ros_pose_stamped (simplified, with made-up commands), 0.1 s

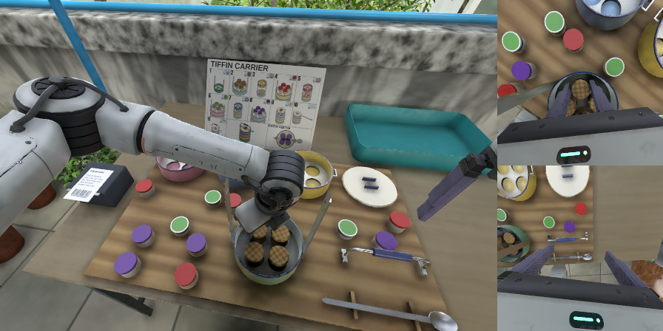R 362 -344 225, 0 0 -100, -26 -97 0, 128. L 402 17 57, 15 14 -98, 67 -74 0, 46. Base. Camera 150 9 547, 69 8 -72, 11 -99 0
right_pose: {position: {x: 0.3618, y: -0.3436, z: 0.2246}, orientation: {x: 0.992, y: -0.129, z: 0.001, w: 0.001}}
right_gripper: {position: 0.1280}
left_pose: {position: {x: 0.4022, y: 0.0167, z: 0.0566}, orientation: {x: -0.928, y: -0.358, z: -0.097, w: 0.037}}
left_gripper: {position: 0.0465}
base: {forward: 0.0000, left: 0.0000, turn_left: 0.000}

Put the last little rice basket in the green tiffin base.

right_pose: {position: {x: 0.3617, y: -0.3436, z: 0.2246}, orientation: {x: 0.992, y: -0.129, z: 0.001, w: 0.001}}
left_pose: {position: {x: 0.4022, y: 0.0167, z: 0.0546}, orientation: {x: -0.928, y: -0.358, z: -0.097, w: 0.037}}
left_gripper: {position: 0.0615}
